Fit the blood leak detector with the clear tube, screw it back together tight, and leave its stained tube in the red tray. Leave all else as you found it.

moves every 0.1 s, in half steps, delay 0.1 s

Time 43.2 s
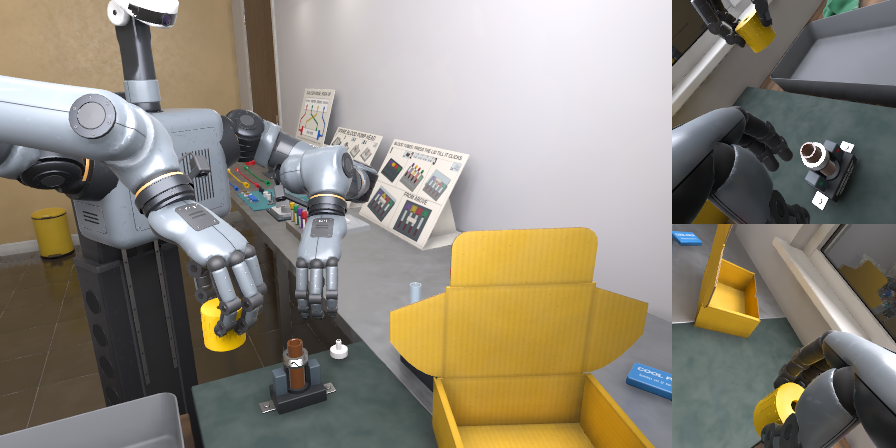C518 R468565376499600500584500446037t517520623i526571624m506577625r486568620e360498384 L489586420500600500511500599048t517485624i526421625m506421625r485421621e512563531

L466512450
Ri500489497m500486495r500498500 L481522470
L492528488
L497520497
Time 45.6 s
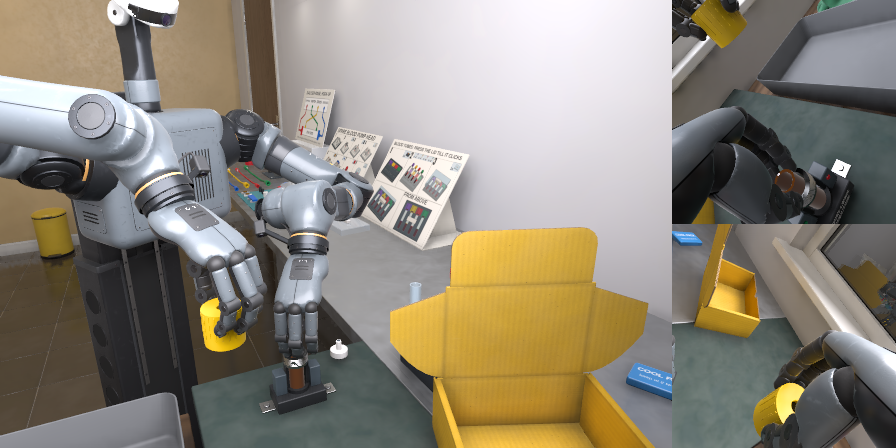C518 R468565376500600500584500446037t517520623i526571624m506577624r486568621e360498384 L483597411500600501512499599017t516471623i525437625m506438625r487444621e508568521

L501444498m500504499
L502436499
L503434503500498500500m500503499e514466492
L509436508500496500500
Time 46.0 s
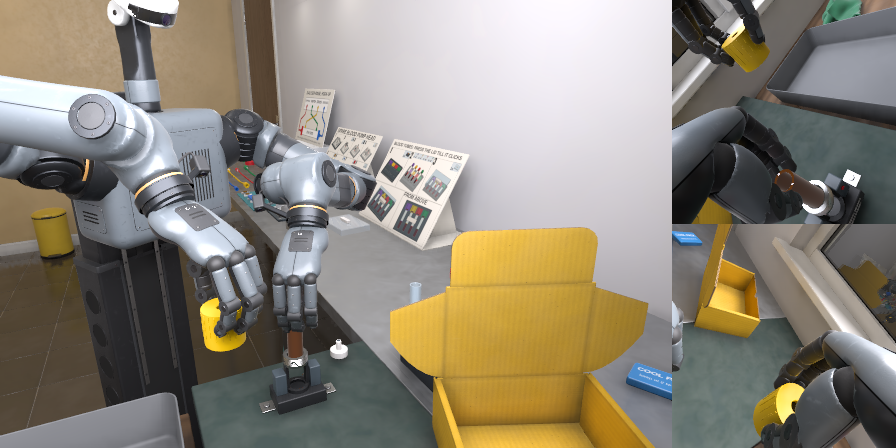C518 R468565376500600500584500446037t517520623i526571624m506577624r486568621e360498384 L483585411500600500512500599016t516471624i525437625m506439625r487444621e509564518

L526450525500492500500
L545466547500484500500
L563484565500478500500
L574494574500476500500
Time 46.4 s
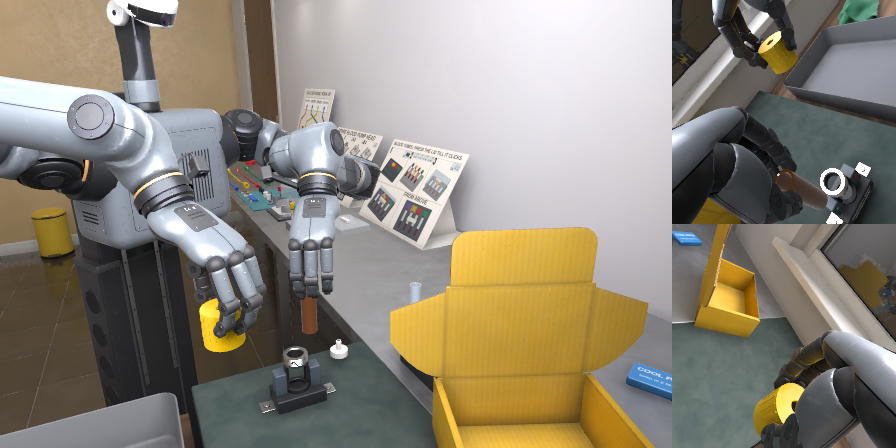C518 R468565376500600500584500446037t517520623i526571624m506577624r486568621e360498384 L490575418500600500503500600016t516471624i525437625m506439625r487444621e512559523

L578500579500476500500t502490497i499507498
L577502577500474500500t502488497i499508498m500503498
L576502578502474499500t502487496m500504498
L576502578502474499500i499509497
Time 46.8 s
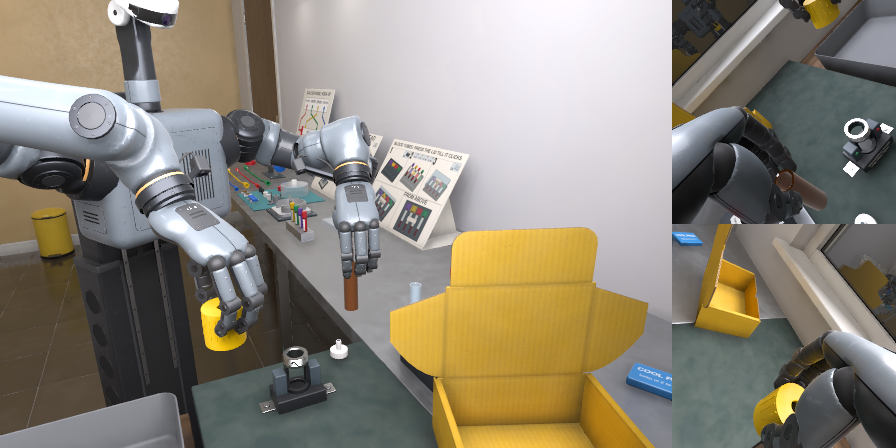C518 R468565377500600500584500446037t517520623i526571624m506577624r486568621e360498384 L508575435500600499483501599016t516471623i525437625m506439624r487444621e513559542

L577502577502474499500
L577502577500474500500t502488497
L577502577500474500500
L577502577502474499500
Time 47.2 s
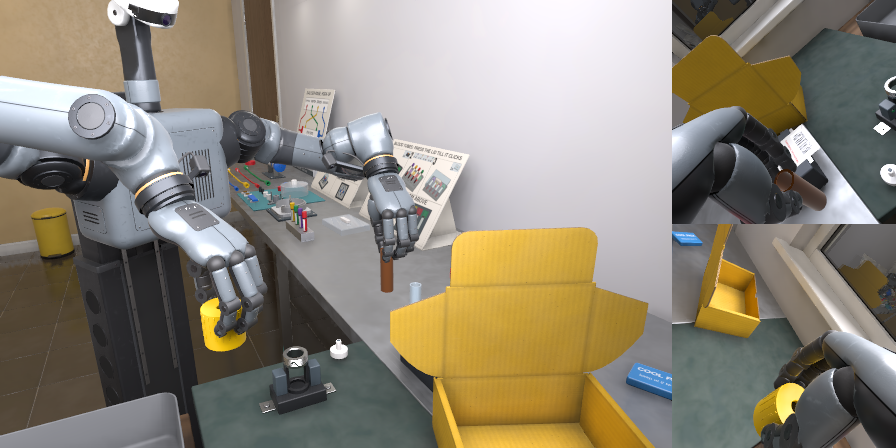C518 R468565377500600500584500446037t517520623i526571624m506577624r486568621e360498384 L525576452500600499464501593016t516471623i525437625m506439624r487444621e510556559

Ri500490498 L577500577502474499500
L577500577500474500500
L577502577500474500500
L577502577502474499500
